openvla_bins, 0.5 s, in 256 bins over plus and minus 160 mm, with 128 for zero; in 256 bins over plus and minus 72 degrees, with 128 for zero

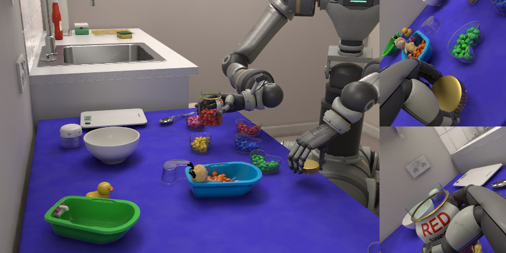R 55 -49 1209, -65 46 -61, -75 -26 61, 61, tips 14 3 104, 17 78 106, 3 75 106, -10 77 102, -23 76 91. L 287 97 1030, 0 94 33, 100 -3 8, 53, tips 12 -8 104, 18 -75 105, 3 -73 105, -11 -66 102, -23 -69 92. Camera 473, 1 -94 -33

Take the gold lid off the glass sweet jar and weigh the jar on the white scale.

45 112 163 128 151 136 148 128 128 128 128 128 128 128 128 128 128 128 128 128 128 128 128 150 135 128 128 128 123 127 147 134 128 115 130 128 120 130 128 128 128 128 128 128
